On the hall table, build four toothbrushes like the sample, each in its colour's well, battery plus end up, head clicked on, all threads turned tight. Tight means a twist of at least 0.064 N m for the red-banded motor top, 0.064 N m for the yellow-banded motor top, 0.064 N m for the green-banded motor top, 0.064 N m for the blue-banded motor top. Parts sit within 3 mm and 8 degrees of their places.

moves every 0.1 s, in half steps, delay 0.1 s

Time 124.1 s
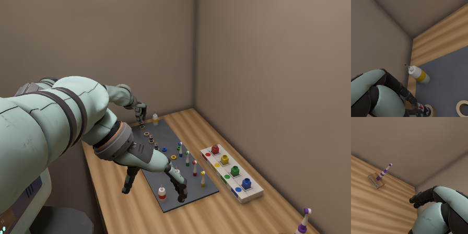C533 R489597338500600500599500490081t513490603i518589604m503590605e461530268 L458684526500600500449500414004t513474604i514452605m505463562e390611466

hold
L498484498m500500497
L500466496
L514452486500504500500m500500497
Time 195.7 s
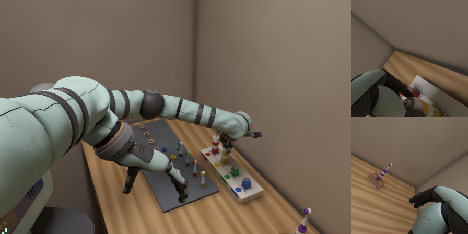C533 R489597337500600500599500490081t513490603i518589604m503590605e461530269 L546674459499600500503500400013t513479605i513444606m505464562e474611445

L496496498498598500500t501486496i502513496
L500496496498598500500t500487496m500500497
L500496496498600500500t500486496i502513496m500500497
L498494498498600500500
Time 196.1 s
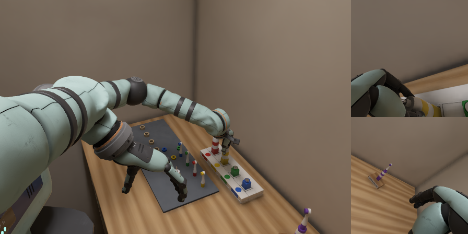C533 R489597338500600500599500490081t513490603i518589604m503590605e461530268 L546674459499600500434499425011t513478604i513445605m505463558e461606457

L498494498498598498500m500500497e464472530
L498496498498594498500
L496494500498590500500
L498494502498584500500m500500498
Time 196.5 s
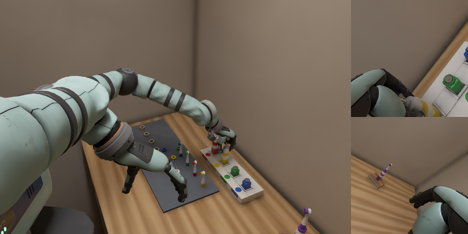C533 R489597338500600500599500490081t513490603i518589604m503590605e461530268 L545674458498600500401498486011t513478604i513445605m506463556e455602462

L500494502498582498500
L500494500498584498500
L498494500498590498500m500499498
L499494496498582498500
